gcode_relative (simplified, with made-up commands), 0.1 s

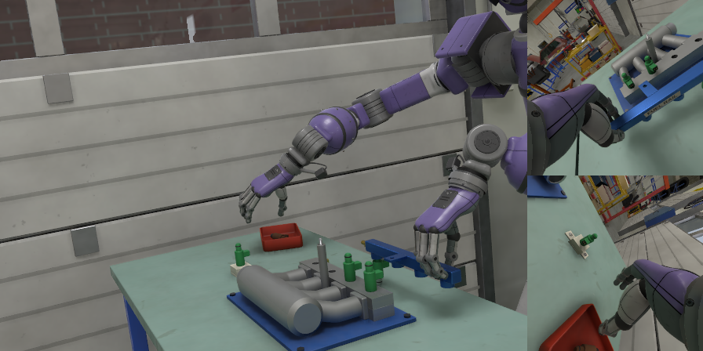R 552 -461 104, 1 -48 -88, 100 -7 5, 77, tips 15 1 124, 21 93 125, 4 92 125, -13 93 121. L 508 127 86, -1 1 -100, -100 6 1, 17, tips 15 -30 124, 21 -62 125, 4 -62 126, -12 -62 122. Camera 1187 887 437, -43 -89 -15, -89 45 -12

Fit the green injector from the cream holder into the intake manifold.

T1 G91 G1 X16.4 Y13.7 Z-0.1 A4.1 B-0.2 C0.0 S76.9
T2 G91 G1 X0.0 Y0.0 Z0.0 A0.0 B0.0 C0.0 S1.5
